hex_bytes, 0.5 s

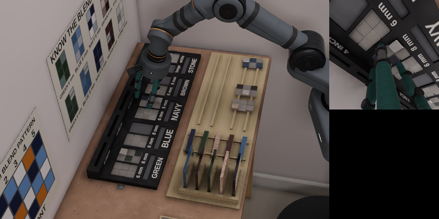R -139 1271 1364, -24 97 7, 94 25 -24, 57. Base. Camera 1309, -4 70 71, 100 6 0

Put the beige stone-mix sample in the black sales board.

8057FB7E0800800800709800800800
